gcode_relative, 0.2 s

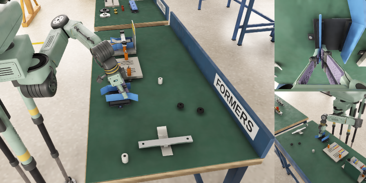R 571 8 51, 29 -2 -96, 8 100 0, 3. Base. Camera 487 -764 687, 14 77 -63, 98 -21 -4

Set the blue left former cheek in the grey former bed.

G91 G1 X-0.1 Y-0.1 Z12.5 A0.0 B0.0 C0.0 S0.0
